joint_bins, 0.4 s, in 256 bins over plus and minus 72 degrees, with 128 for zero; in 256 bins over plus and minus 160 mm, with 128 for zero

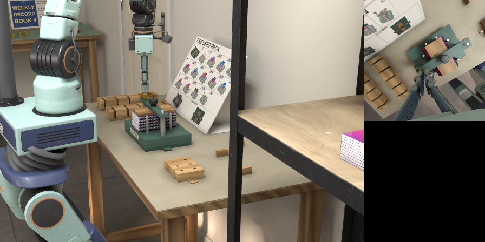R joints -35 18 -8 118 3 44 50, 391 192 163, 0 0 -100, -42 -91 0, 4. Torso joints 362. Camera -421 -1491 662, 47 82 -32, 87 -49 0

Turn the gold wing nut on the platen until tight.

127 128 129 132 129 124 128 0 128
